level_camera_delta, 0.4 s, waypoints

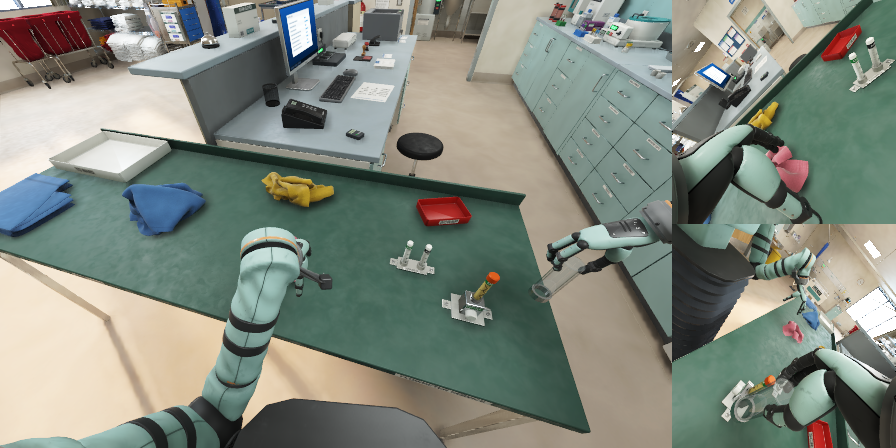R 419 379 254, 0 100 0, -95 0 30, 27, tips 12 20 104, 18 60 105, 3 59 105. L -74 461 301, 0 100 0, -7 0 -100, 81, tips 13 10 103, 18 -89 104, 3 -89 105. Base. Camera 641, 0 72 69, 100 1 0

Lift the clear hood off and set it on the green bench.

R514570492500534500485t501518495i499489498m501493498 L500500501500500500500 B500500500
